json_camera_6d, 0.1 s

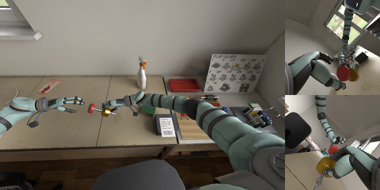R -201 87 617, -70 53 47, -69 -35 -63, 24, tips 12 22 104, 17 58 105, 4 59 105. L -322 60 534, 64 32 70, -72 57 39, 68, tips 13 1 104, 18 -80 106, 4 -80 105. Base. Head -12 45. Camera 1383, 2 -63 -78
{"right": {"position": [-0.201, 0.087, 0.617], "rotation": [0.169, 0.769, -0.617, -0.691, -0.354, -0.630], "gripper": 0.024, "thumb": [0.012, 0.022, 0.104], "index": [0.017, 0.058, 0.105], "middle": [0.004, 0.059, 0.105]}, "left": {"position": [-0.322, 0.060, 0.534], "rotation": [0.273, 0.752, -0.599, -0.719, 0.573, 0.392], "gripper": 0.068, "thumb": [0.013, 0.001, 0.104], "index": [0.018, -0.080, 0.106], "middle": [0.004, -0.080, 0.105]}, "base": [0.000, 0.000, 0.000], "head": [-0.211, 0.787]}

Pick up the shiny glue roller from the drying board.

{"right": {"position": [-0.207, 0.093, 0.620], "rotation": [0.212, 0.764, -0.610, -0.677, -0.335, -0.655], "gripper": 0.010, "thumb": [0.015, 0.050, 0.093], "index": [0.017, 0.039, 0.099], "middle": [0.004, 0.048, 0.101]}, "left": {"position": [-0.316, 0.058, 0.541], "rotation": [0.215, 0.765, -0.607, -0.708, 0.551, 0.443], "gripper": 0.068, "thumb": [0.013, 0.001, 0.104], "index": [0.018, -0.080, 0.105], "middle": [0.004, -0.080, 0.105]}, "base": [0.000, 0.000, 0.000], "head": [-0.209, 0.787]}
